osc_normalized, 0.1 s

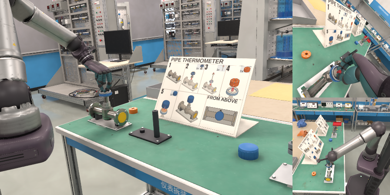R 391 297 963, 0 0 -100, 74 -67 1, 4, tips 15 36 125, 24 58 125, 6 52 125, -10 43 56, -22 42 51. Base. Camera 190 -858 1214, 31 92 -26, 94 -34 -8

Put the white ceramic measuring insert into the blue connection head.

[0.000, 0.000, 0.000, 0.000, 0.000, 0.000, 0.80, 0.001, -0.015, 0.001, 0.002, 0.015, 0.000, 0.000, 0.015, 0.001, 0.000, 0.000, 0.000, 0.000, 0.000, 0.000, 0.000, 0.000, 0.000]
